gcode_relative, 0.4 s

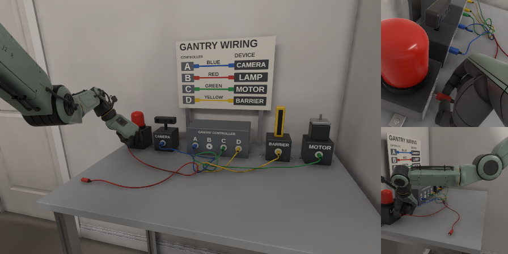R 771 173 32, 34 16 -93, -2 -98 -17, 1, tips 21 40 128, 25 67 131, 8 54 76, -14 52 68. Base. Camera -56 -396 398, 90 32 -29, 32 -95 -3

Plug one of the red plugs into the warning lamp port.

G91 G1 X3.2 Y0.8 Z0.6 A0.0 B0.0 C0.0 S0.0
M100 (thumb) 0.9 3.4 -1.1
M100 (index) 1.2 -3.3 -1.1
